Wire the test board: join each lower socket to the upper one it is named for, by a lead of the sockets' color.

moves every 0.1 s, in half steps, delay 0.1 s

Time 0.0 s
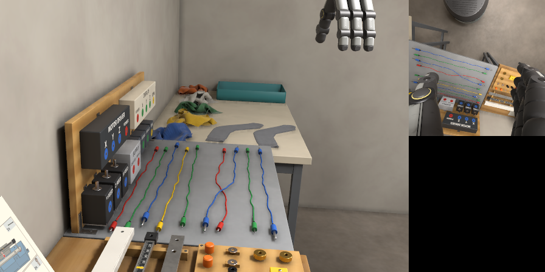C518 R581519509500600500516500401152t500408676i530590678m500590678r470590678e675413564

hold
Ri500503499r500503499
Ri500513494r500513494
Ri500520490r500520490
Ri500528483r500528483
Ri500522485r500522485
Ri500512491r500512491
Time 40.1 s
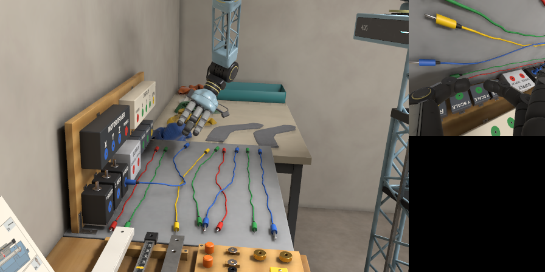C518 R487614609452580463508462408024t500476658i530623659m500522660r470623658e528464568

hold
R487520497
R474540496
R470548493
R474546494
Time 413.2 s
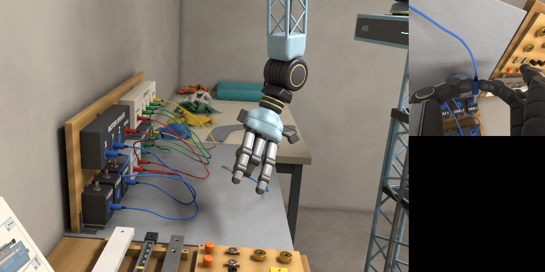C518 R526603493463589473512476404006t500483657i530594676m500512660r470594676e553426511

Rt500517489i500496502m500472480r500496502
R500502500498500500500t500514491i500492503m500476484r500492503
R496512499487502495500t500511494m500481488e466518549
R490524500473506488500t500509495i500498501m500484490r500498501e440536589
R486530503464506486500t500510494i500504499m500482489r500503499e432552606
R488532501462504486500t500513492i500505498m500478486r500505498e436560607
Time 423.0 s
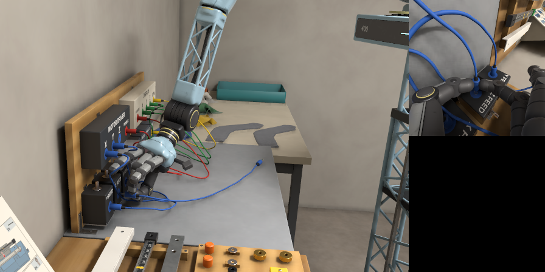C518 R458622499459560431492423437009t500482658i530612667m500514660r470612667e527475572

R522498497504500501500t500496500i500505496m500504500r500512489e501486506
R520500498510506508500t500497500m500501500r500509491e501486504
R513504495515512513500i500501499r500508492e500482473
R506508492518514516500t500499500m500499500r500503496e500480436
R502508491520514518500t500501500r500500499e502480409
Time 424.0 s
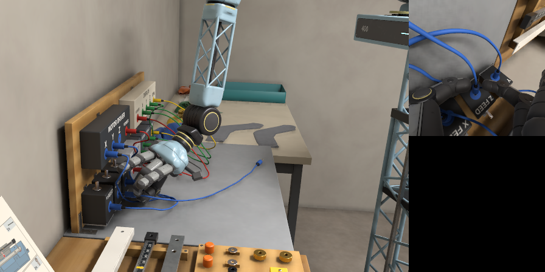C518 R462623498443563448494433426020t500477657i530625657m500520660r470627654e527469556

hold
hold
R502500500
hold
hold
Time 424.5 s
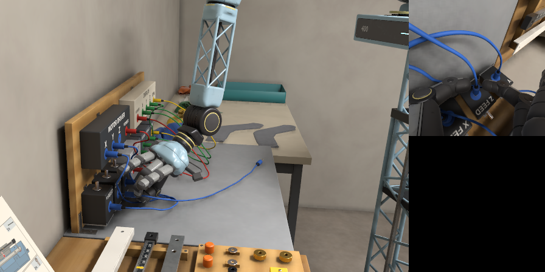C518 R462624498443563448494433426020t500477657i530625657m500520660r470625656e527469555

hold
R502500500t500503500m500497500
Rt500505500m500495500
R502500500
Rt500504500m500495500
Rt500503500m500495500
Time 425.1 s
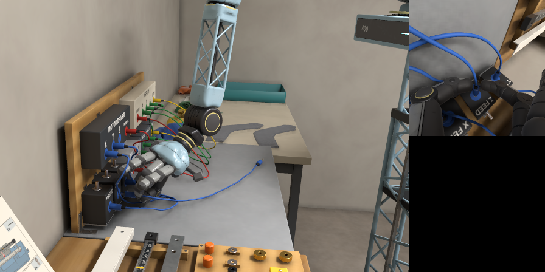C518 R463624498443563448494433426012t500481657i530625657m500516660r470625656e527469555

Rt500503500m500495500
R496500501t500503500m500495500
R490500500t500504500m500495500
R486500501t500499500m500499500
R484500502t500509495i500496503m500485491r500496504
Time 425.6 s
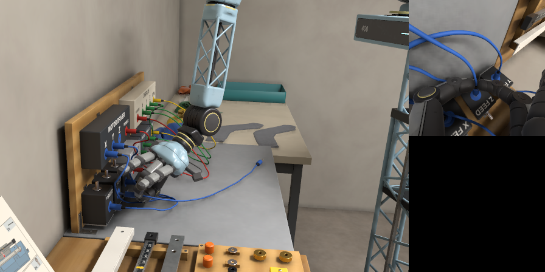C518 R462624498443563448494433426003t500484658i530625657m500510660r470625656e527469555

R480498502t500517489i500493506m500473480r500493506
R482500502t500523484i500493506m500465471r500493506
R488498503i500492506r500492506
Ri500492506m500466473r500492506
Ri500492506r500492506
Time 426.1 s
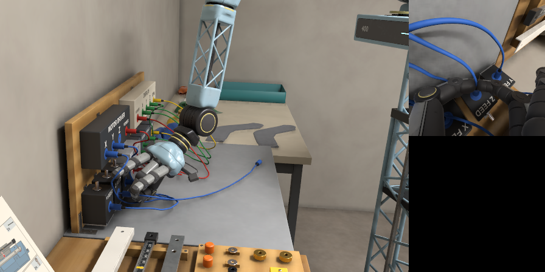C518 R459624497443563448494433426000t500486656i530617663m500509658r470618663e527470556

Ri500492505r500492505
Ri500492505r500492505
Ri500492505r500492505
Ri500492504r500492505
Rr500492505
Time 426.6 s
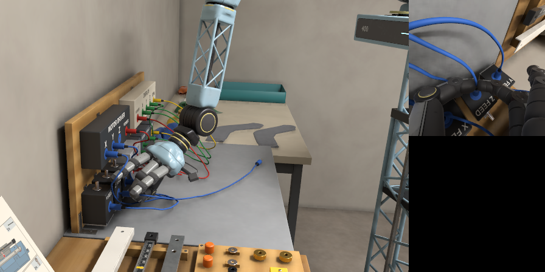C518 R459624497443563448494433426000t500486656i530605672m500509659r470607670e527470556

hold
R486498503i500495502r500496502
R482498504
R479498505e499504513
R479498505t500521486r500498501
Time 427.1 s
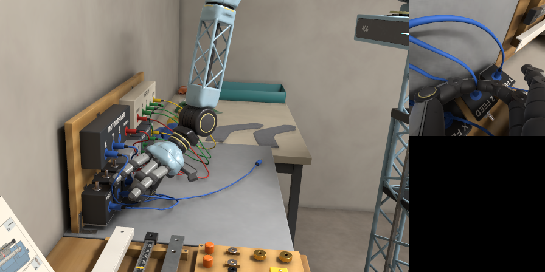C518 R459624497443563448494433426000t500487656i530596676m500509658r470599675e527471556

hold
hold
hold
hold
R484496504
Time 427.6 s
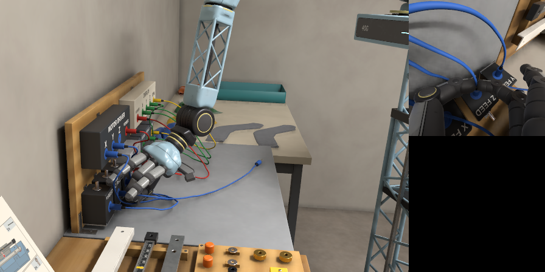C518 R457624498443563448494433426000t500487656i530595676m500509658r470597676e527471557

R479496505
R480496504
hold
hold
R479496505
hold
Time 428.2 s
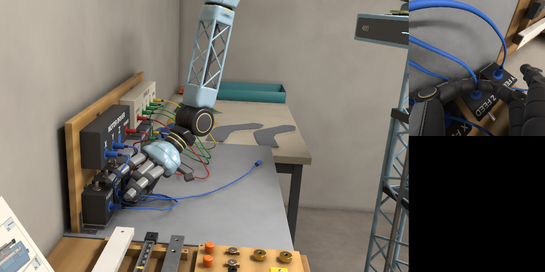C518 R457624498443563448493433426000t500487656i530595676m500509658r470597676e527471557

R477496505
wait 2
R490496502t500518489i500503499m500470478r500502499
R500498498t500507495i500514493m500485490r500513493
R502500498t500494501i500517491m500506500r500517490
Rt500489503i500520487m500513502r500523484
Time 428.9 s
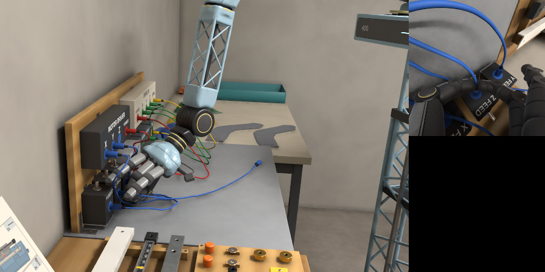C518 R457624497442563448493433426000t500486656i530599674m500509658r470601674e527471556

R500500500t500489503i500516489m500515502
Rt500490502i500513490r500509493
R502500500t500493501m500504501r500504496
R504498501t500495500
R514492507m500499500
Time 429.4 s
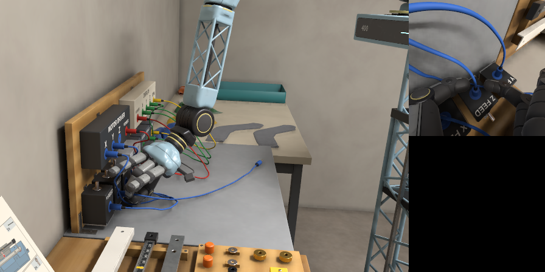C518 R457624497442563448494433426026t500474658i530623658m500523660r470623659e527471556

R525484513502500500500
R536474514510498498500t500501500
R541468509519496494500t500503500
R542464505527496492500t500504500
R546464504533496491500
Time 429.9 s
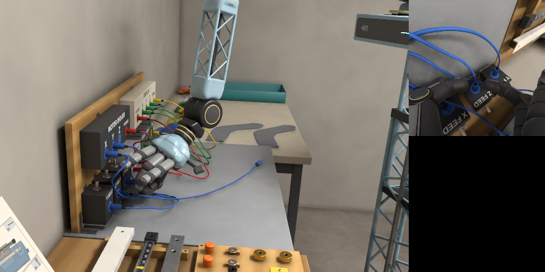C518 R464619500444568452494439421027t500473658i530624657m500523660r470624657e529461553

R556462504534500488500e541408401
R568460503534506488500e551414390
R579464505530510489500e559424380
R585468505526512490500
R591470512524516488500
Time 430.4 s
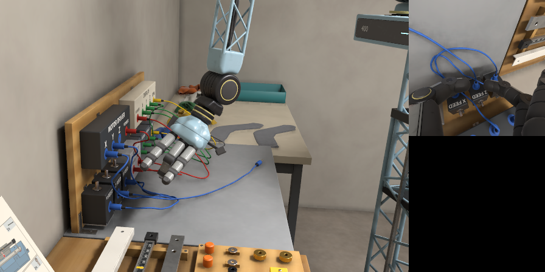C518 R480610502451583473487463408024t500476658i530624657m500523660r470624657e539440528

R595472522522522489500
R596476534520528489500
R590480543516532490500
R583486551512536491500
R574492557509538494500
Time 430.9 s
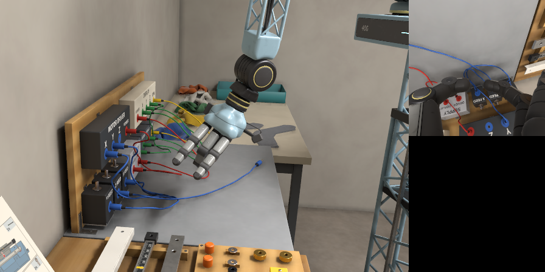C518 R504603510456590497465480408024t500476658i530624657m500523660r470624657e557428503

R569498558507538494500
R567498559505538495500
R565498559505538495500
R563498562505538495500
R559500561503538495500
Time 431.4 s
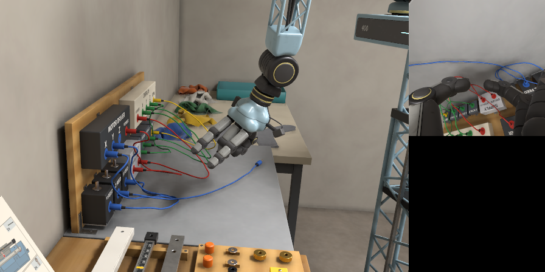C518 R523601525463591516436487425024t500476658i530624657m500523660r470624657e564426494

R556502559503538493500
R552504560501538494500
R546506559501538496500
R542508560501538496500
R538510561501536496500
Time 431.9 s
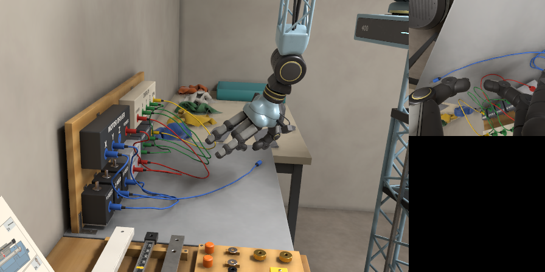C518 R538602541474593527413490452024t500476658i530624657m500523660r470624657e563426495

R532512560501536494500
R526516562501538494500
R519518559501538496500
R514520560499536496500
R507522560499536496500
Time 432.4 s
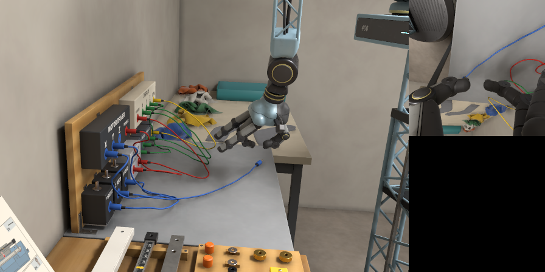C518 R546606558489593534401494484024t500476658i530624657m500523660r470624657e555430503

R502526563500538498500
R499526560500538498500
R499528560499536496500
R497526560497536497500
R497526560498536498500
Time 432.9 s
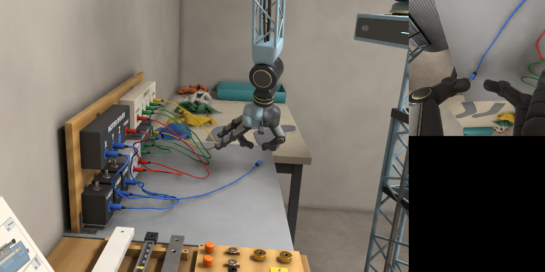C518 R547613574503594535402497518024t500476658i530624657m500523660r470624657e545438515

R498520546500528498500
R501510522
R500502502500502500500
hold
hold
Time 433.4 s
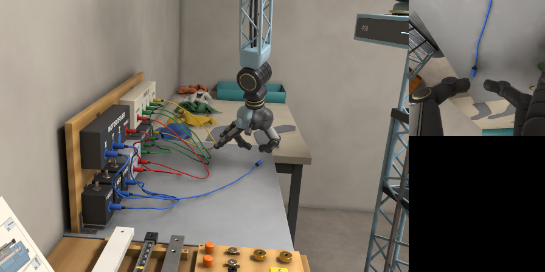C518 R547617583512594533407499537024t500476658i530624657m500523660r470624657e540443523

hold
hold
R498498500
hold
hold
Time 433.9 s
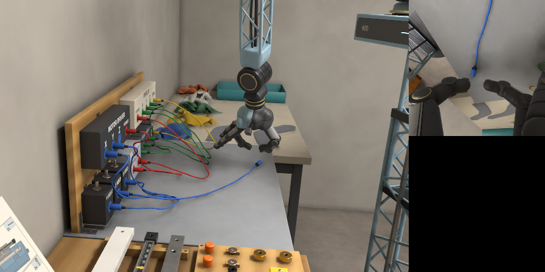C518 R547617583511594533407498537024t500476658i530624657m500523660r470624657e540443523

hold
R507526511500510500500
R514552524500520500500
R516564527500520500500
R511560520500516500500
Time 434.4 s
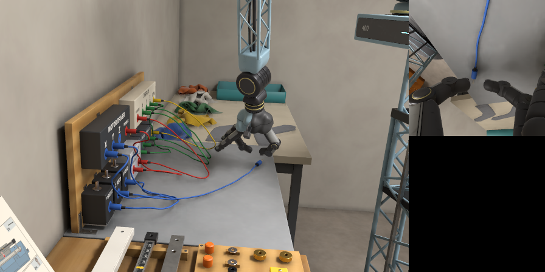C518 R548622585514594532410499543024t500476658i530624657m500523660r470624657e537448526

R508548510
R505536503
R500520502498500502500
Ri500501499
Ri500497502m500497499r500499501
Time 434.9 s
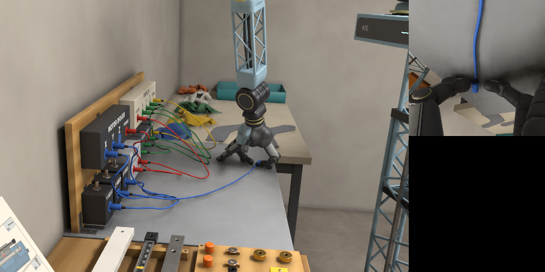C518 R550633588515594531413497550023t500476657i530627655m500522660r470624657e533458533

Rt500502499i500494505m500492497r500495505
Rt500507498i500491508m500486494r500493506
Rt500515493i500490508m500477487r500492506
Rt500522488i500489509m500470479r500492506
Rt500521488i500488510m500472481r500492506
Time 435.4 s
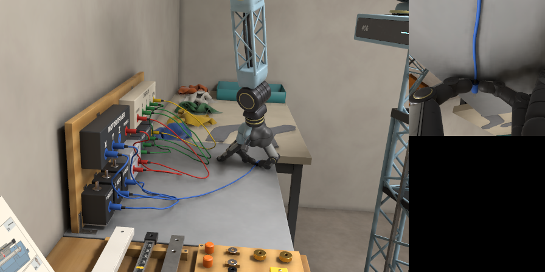C518 R549633588513594531413496550009t500480656i530624658m500512656r470618663e532457536

Rt500522487i500487510m500471481r500492505
R504508501t500523486i500487510m500469479r500492505
Rt500524485m500468478r500492505
Ri500488509m500468476r500492505
R506510501498500490500r500492505
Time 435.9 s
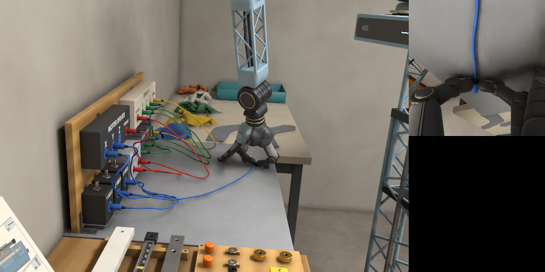C518 R549632588512594531413494550008t500481658i530619662m500512658r470606671e532456536

hold
hold
hold
R506508501
R504494499
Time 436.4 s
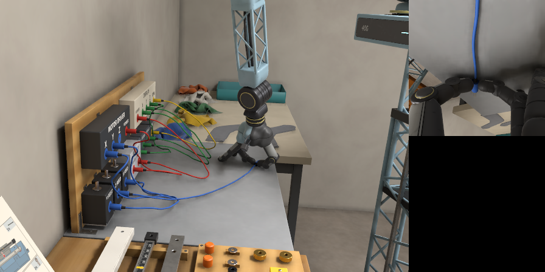C518 R549632588512594532414494550007t500482658i530618662m500512658r470598675e532456536

R503476497
R503464495
R501462494
R497476497t500520486i500501499m500471478
R498490498t500517488i500499500m500475482r500497501
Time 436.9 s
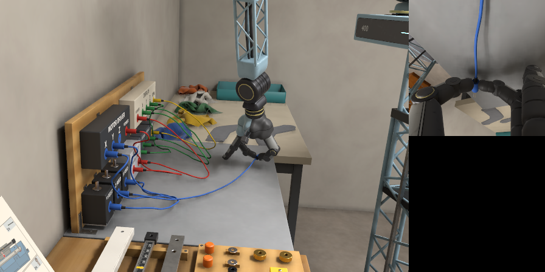C518 R549625587515594530413497550007t500482658i530604673m500513659r470598676e535451531

Rt500514491m500479487r500495502
Rt500511493i500503498m500484490r500497501
R500496498i500507496r500498501
R496476480500490502500
R493452461503480503500i500508495r500500499
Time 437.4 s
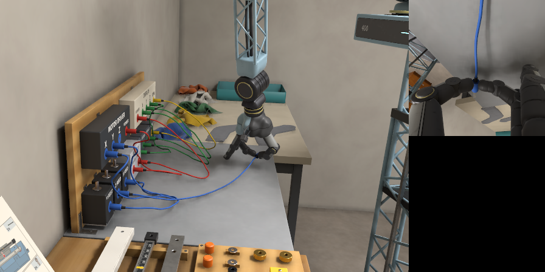C518 R549624587515594531413498549007t500482658i530601675m500512659r470594677e536450529

R492434444504472507500
R488428437504468509500t500512493m500482489
R484434438504466509500
R483446442502464510500t500513492m500481487e546442459
R480458447503464512500t500515490i500504497m500477484e533450484
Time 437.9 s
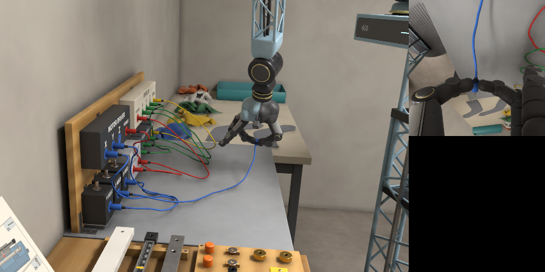C518 R545607571499594535403490523007t500482658i530604673m500512659r470594676e547433515

R479466451501464512500t500518488m500474481e525460494
R479472453501466512500t500520486m500472478e518468498
R479474451499466513500t500522484m500469475e513472505
R479476453499464513500t500523484m500468474
R480476455497464513500t500525483m500466473
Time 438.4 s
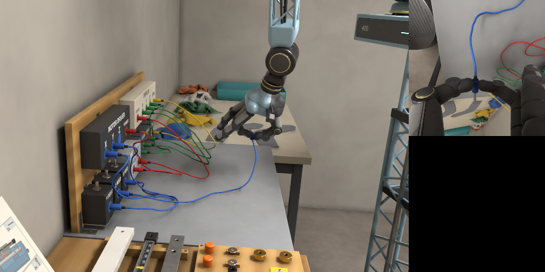C518 R539598558477592532403479491007t500482658i530602674m500512658r470594676e554422513

R480474455495466513500
R476476456495466513500
R476478456495466513500
R474480457493466514500
R472482457491466514500
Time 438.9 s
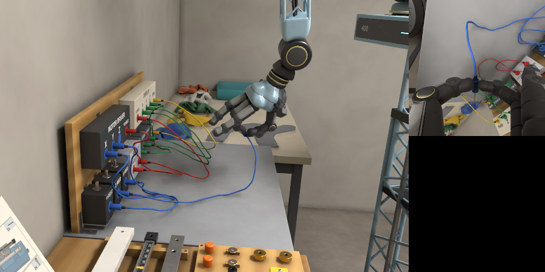C518 R533592546458589518414467462007t500482659i530602674m500512659r470594676e556417516

R470484460491466514500
R469484462489466515500
R466486460487466515500
R463488463485468514500
R461492464485468514500
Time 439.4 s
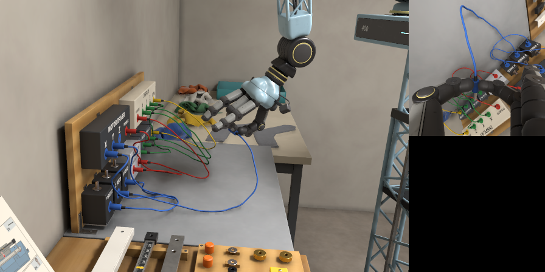C518 R524588534445583495434453441007t500482659i530602674m500512659r470594676e553416524

R459494464483468514500
R458496467483468514500
R457498471480468513500
R453500472478470513500
R451502472478470511500t500525481
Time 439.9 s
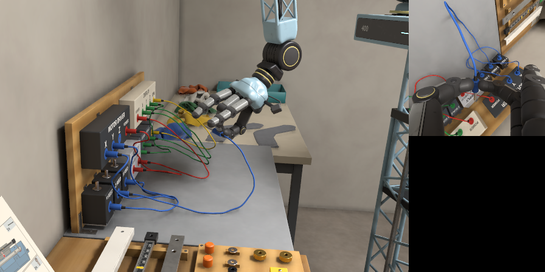C518 R513586524441573467459437434007t500482659i530602674m500512659r470594676e546420538

R451504472477470509500
R447504473476470510500
R443504474475470508500
R435506476475470506500
R430506479475472506500
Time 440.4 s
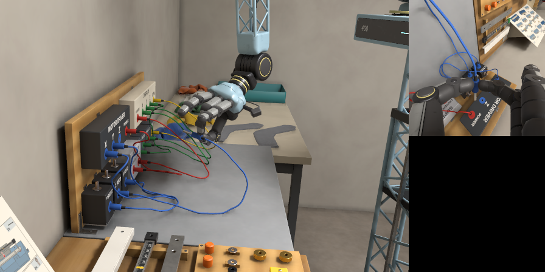C518 R499586515448559438482422440007t500482659i530602674m500512659r470594676e538429555

R425508486479474505500
R421510493482480502500
R422510499486486501500
R425510503488490501500
R430510506490492502500
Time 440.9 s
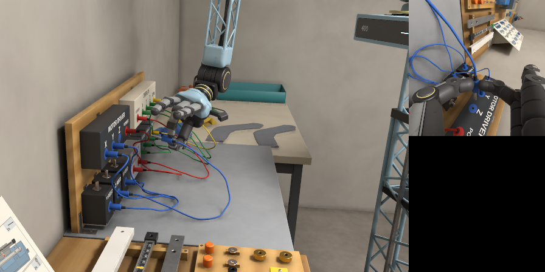C518 R480588512460546420495412452007t500482659i530602674m500512659r470594676e532442567

R436508506492494502500t500523483i500505497m500469477r500498501
R460506505496496501500t500520486i500502499m500473482r500493503
Rt500517489i500501499m500477486r500492503
Rt500513491i500501499m500482489r500496502
Ri500503498m500482489r500502500
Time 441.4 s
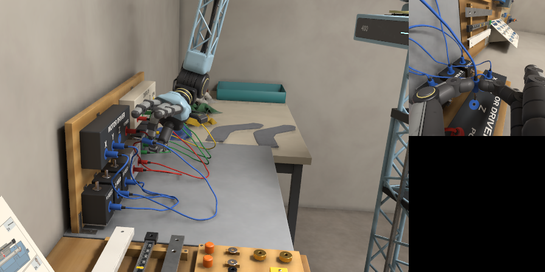C518 R469590513464542417498410456007t500483659i530602674m500512660r470588679e530451569

R500500500i500500499r500505498
R496500501498500498500i500499501r500504498
R481498506490488494500
R464496512485478489500i500497501r500503499
R462500515490480490500t500514491i500503498m500480487
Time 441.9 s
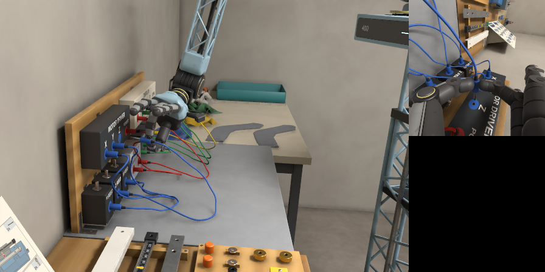C518 R467589513469539413497409460007t500483659i530604673m500513660r470592677e530453571

R471500509495490495500i500503498r500501500
R488498501t500513492i500499500m500481489
Rt500515491i500499501m500480488
R498500500500500500500t500517490i500498501m500476485
Rt500519487m500473481r500501500
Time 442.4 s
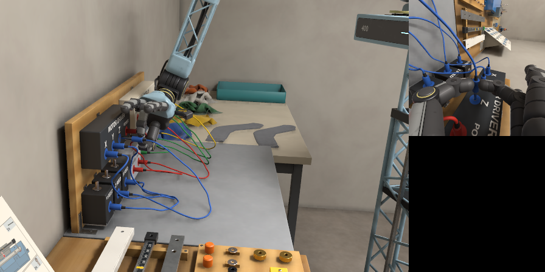C518 R462589515477537410496407463007t500483659i530604673m500513660r470594677e528460572

Rt500522485i500502499m500469478
Rt500524483i500500499m500466474
Rt500526481i500500499m500464471
R495500497i500501499m500463470
R490500494i500496502
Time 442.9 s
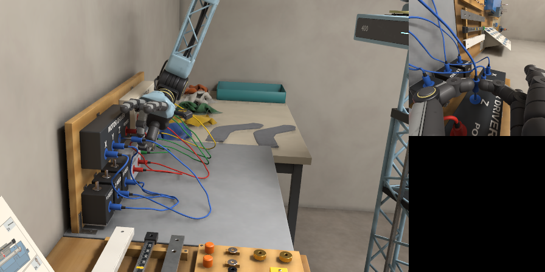C518 R461589515477537410496407463006t500483660i530602673m500513660r470595677e528460572

R490500494t500527480i500494503
Ri500495502r500500499
R494500499i500497501
R487500499i500497501
R484500500
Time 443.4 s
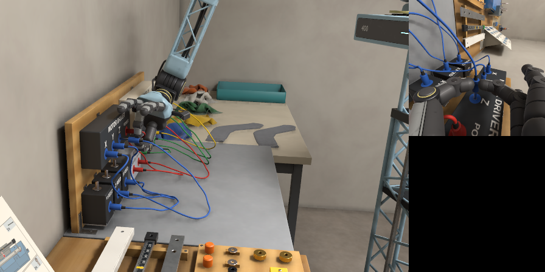C518 R459589514477537410496407463006t500483660i530597675m500512661r470595676e528461571

R484500500
R484498500
hold
hold
hold
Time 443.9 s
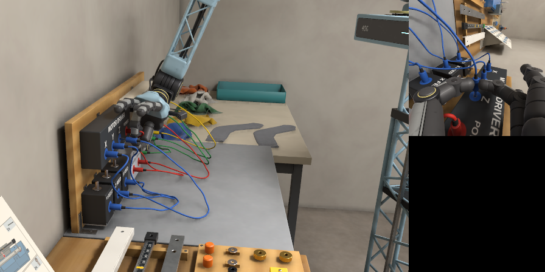C518 R458589514477537410496407463006t500483660i530595676m500512660r470595676e528462571

R493500497
hold
hold
R492500500
R490498502
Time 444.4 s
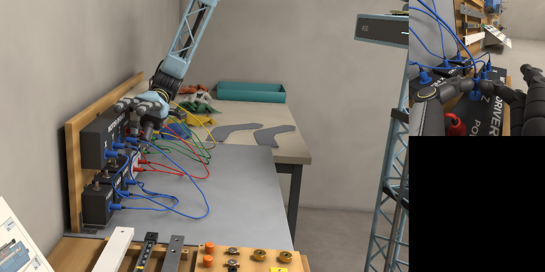C518 R457589515477537410496407463006t500483661i530595676m500512660r470595676e528462571

R486498503
R484498504
hold
R484500502
Rt500526481m500473481r500499501
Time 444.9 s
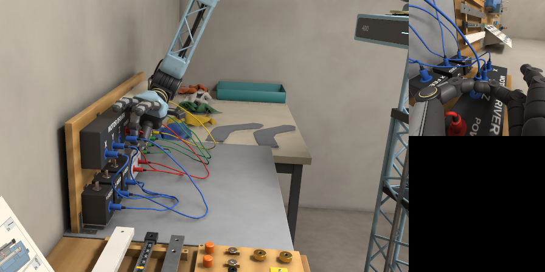C518 R456589515477537410496407463000t500486659i530595676m500503654r470595676e528463571

Rt500525482
hold
Rt500525481m500472478
hold
R499496496m500471478
Rm500472478r500501500
R500494500t500519486i500506497m500479486r500507496
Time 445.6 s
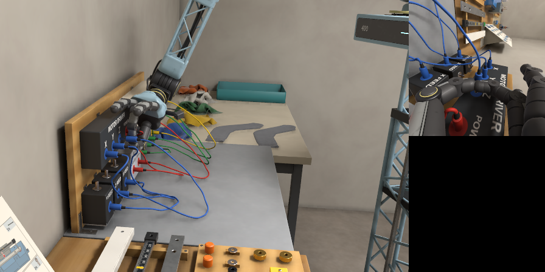C518 R455589516476537410496407463000t500486659i530595676m500503655r470594677e528463572

R498494502500500500500t500505495i500517491m500498498r500517491
R498494502t500493499i500522487m500514504r500523486
Rt500491500i500520487m500517505r500516490
Rt500491500i500515489m500515505r500514489
Rt500493499m500508502r500509492
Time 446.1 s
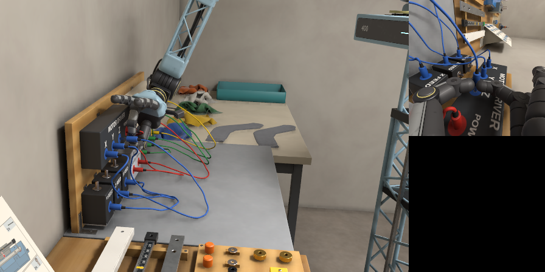C518 R455589516476537410496407463008t500482658i530616664m500513658r470615665e528463572

hold
R502500500m500501500
R514500499i500503497
R528500498
R534498498t500501500
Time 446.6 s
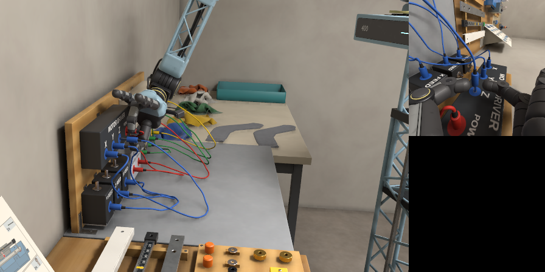C518 R456589516476537410496407463022t500475657i530623659m500520660r470624657e528462572

R534500496500502500500t500502501
R523502491503512505500t500503501
R511506485508522510500
R504506483511528514500
R503508485511530514500
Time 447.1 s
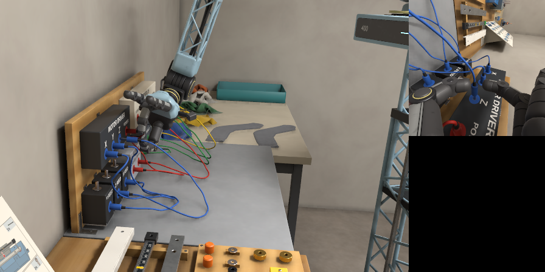C518 R463589514467538413496408461020t500477658i530623659m500520660r470624657e529456572

R502506489508520508500
hold
R500500500
R500500502500502500500
hold
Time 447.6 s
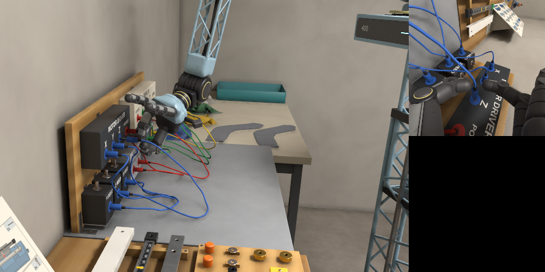C518 R463590512453540421496410456019t500478658i530623659m500520660r470624657e530453570

hold
R494500499t500501500i500502498m500499500
R490500500t500504500m500495500
hold
Rt500505500m500495500
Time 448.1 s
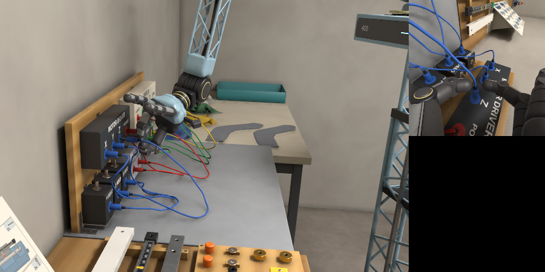C518 R462590512452540422496410456017t500479658i530622660m500519660r470624657e530453570

Rt500504500m500495500
Rt500504500m500495500
Rt500504500m500495500
R500500500t500504499m500495500
R496500501t500500499m500499499
